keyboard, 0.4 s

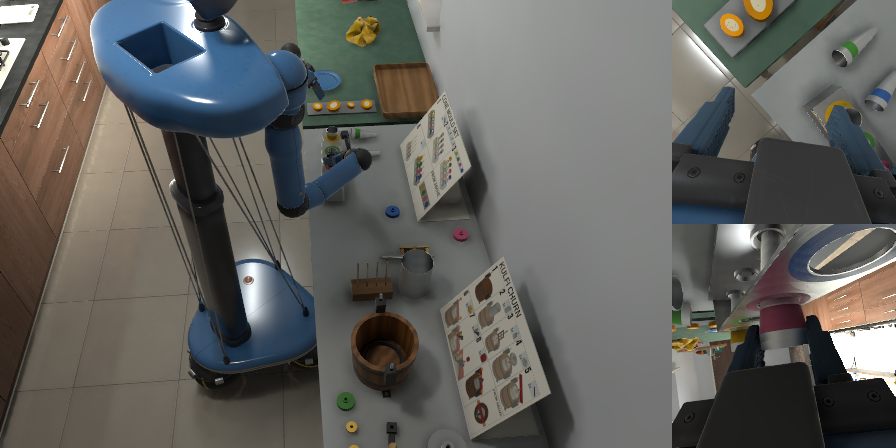R -14 1482 1638, -45 59 67, -83 0 -56, 44. L -93 1360 1896, 31 91 29, 69 0 -72, 94. Base. Camera 1587, 0 75 66, 100 0 0

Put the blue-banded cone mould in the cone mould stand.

R> d1 r2 s1 z14
